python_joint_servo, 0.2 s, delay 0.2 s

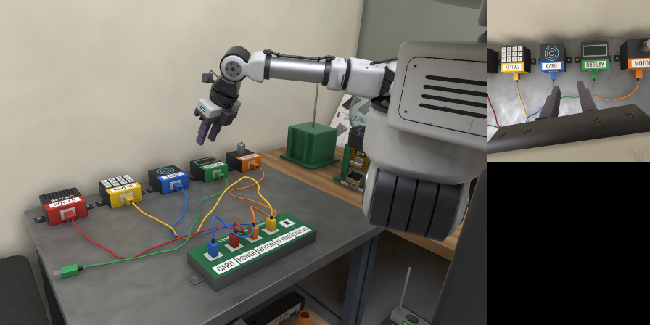R joints 64 102 -84 105 89 -70 -147, 815 -68 1014, 45 8 -89, 19 -98 1, 32. Torso joints 626. Base. Camera 75 409 1286, 72 -59 -36, -62 -78 3
arm.servo_j([1.117, 1.785, -1.460, 1.832, 1.549, -1.225, -2.564])
arm.gripper.move(0.032)
torso.move(0.626)
base.move(0.000, 0.000, 0.000)

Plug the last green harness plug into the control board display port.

arm.servo_j([0.993, 1.824, -1.398, 1.940, 1.583, -1.200, -2.557])
